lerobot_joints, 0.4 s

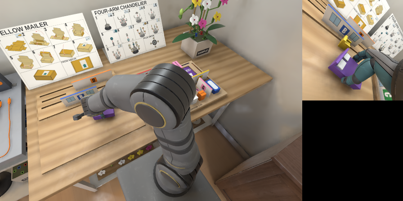R joints -24 9 7 126 -61 31 95, 439 145 37, 0 -1 -100, 96 -26 0, 54, tips 13 5 104, 17 71 105, 3 72 105. Torso joints 450. Base. Camera 5 124 613, 53 -29 -80, -48 -88 0
{"j1.pos": -23.8, "j2.pos": 9.2, "j3.pos": 6.8, "j4.pos": 126.5, "j5.pos": -60.6, "j6.pos": 31.0, "j7.pos": 95.3, "grip.pos": 66, "thumb_x.pos": 12.5, "thumb_y.pos": 5.1, "thumb_z.pos": 104.3, "index_x.pos": 17.5, "index_y.pos": 70.7, "index_z.pos": 105.3, "middle_x.pos": 3.2, "middle_y.pos": 71.7, "middle_z.pos": 105.1, "t1.pos": 449.7, "forward.pos": 0.0, "left.pos": 0.0, "turn_left.pos": 0.0}

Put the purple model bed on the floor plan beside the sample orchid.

{"j1.pos": -20.3, "j2.pos": -1.6, "j3.pos": 6.9, "j4.pos": 122.3, "j5.pos": -42.5, "j6.pos": 40.3, "j7.pos": 74.9, "grip.pos": 48, "thumb_x.pos": 13.7, "thumb_y.pos": 20.7, "thumb_z.pos": 103.2, "index_x.pos": 17.3, "index_y.pos": 61.2, "index_z.pos": 104.5, "middle_x.pos": 3.3, "middle_y.pos": 67.1, "middle_z.pos": 104.3, "t1.pos": 449.8, "forward.pos": 0.0, "left.pos": -0.1, "turn_left.pos": 0.0}
